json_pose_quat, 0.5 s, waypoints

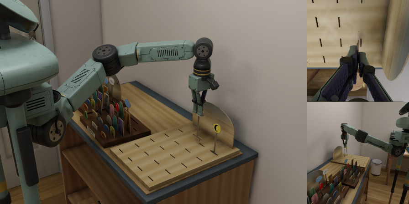R 783 -183 183, 0 0 -100, 99 -17 0, 2. Base. Camera -196 -957 784, 62 66 -42, 73 -68 1
{"arm": {"position": [0.783, -0.183, 0.183], "rotation": [0.000, 0.764, 0.646, 0.001], "gripper": 0.002}, "base": [0.000, 0.000, 0.000]}

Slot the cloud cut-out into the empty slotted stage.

{"arm": {"position": [0.700, -0.001, 0.198], "rotation": [0.001, 0.773, 0.634, -0.002], "gripper": 0.000}}
